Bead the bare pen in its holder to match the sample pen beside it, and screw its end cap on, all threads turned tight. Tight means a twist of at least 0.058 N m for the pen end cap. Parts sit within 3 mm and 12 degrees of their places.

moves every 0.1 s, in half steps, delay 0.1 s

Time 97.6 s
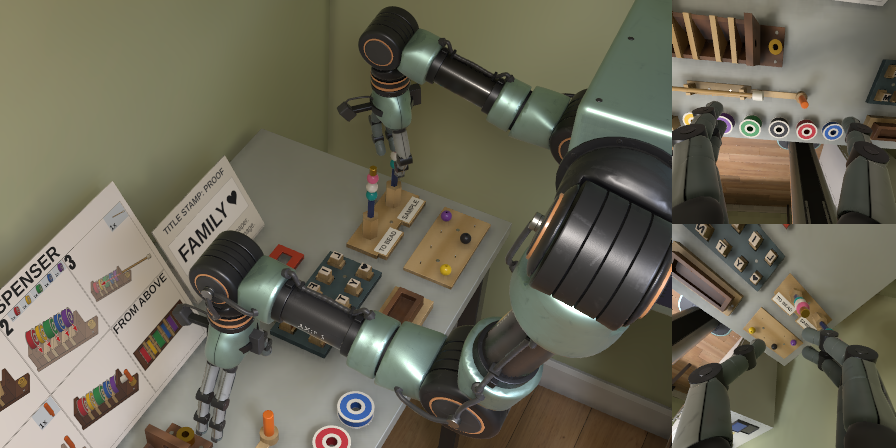C545 R530778567504600502470499595040t500471645i512528647m488528647e598734531 L470788464500600500545500589126t500575645i512426647m488426647e540733426

R574496460495500510500
R558496466
R535498479
hold
hold
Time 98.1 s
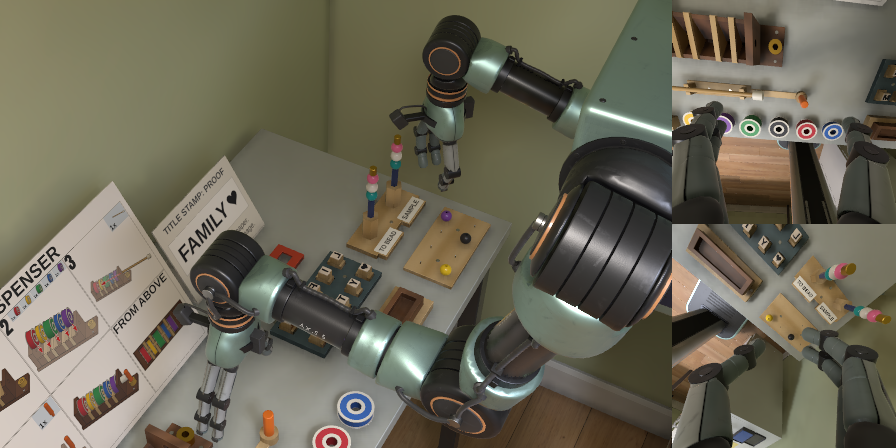C545 R543778561499600500470500595040t500471645i512528647m488528647e615735530 L470788464500600500545500589126t500575645i512426647m488426647e540733426

R500498500
hold
hold
hold
hold
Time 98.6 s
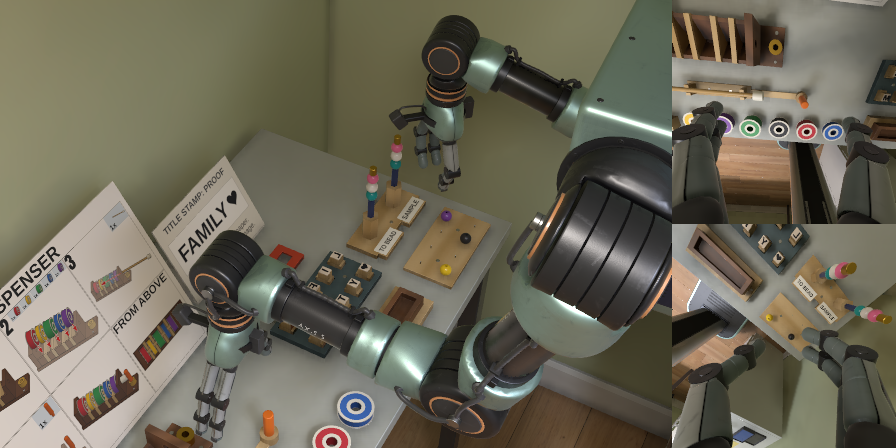C545 R542777561500600500470500595040t500471645i512528647m488528647e614735530 L470788464500600500545500589126t500575645i512426647m488426647e540733426

hold
hold
hold
hold
hold
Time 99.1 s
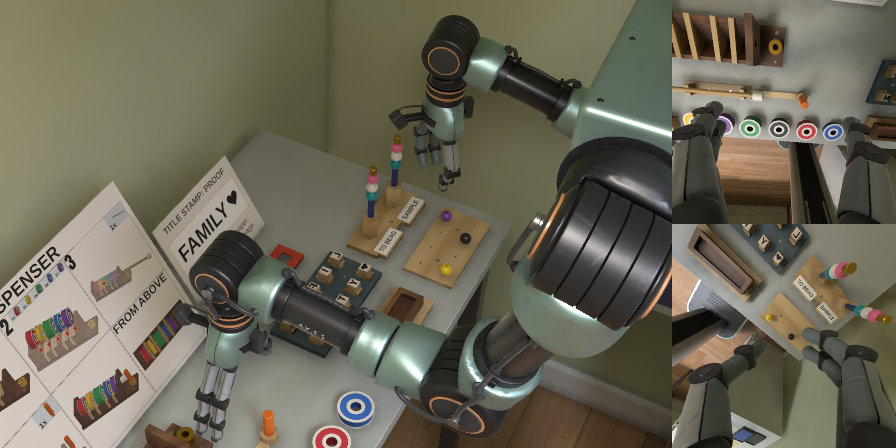C545 R542778561500600500470500595040t500471645i512528647m488528647e614735531 L470788464500600500545500589126t500575645i512426647m488426647e540733426

hold
hold
hold
hold
hold
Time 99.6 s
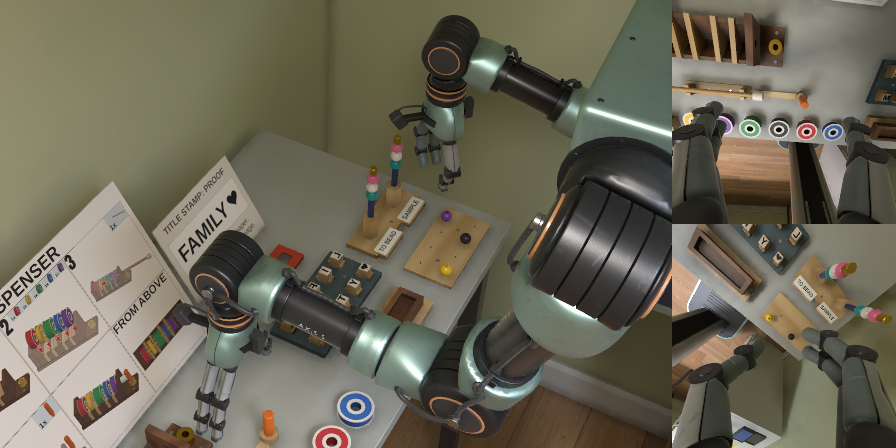C545 R542777561500600500470500595040t500471645i512528647m488528647e614735531 L470788464500600500545500589126t500575645i512426647m488426647e540733426

done
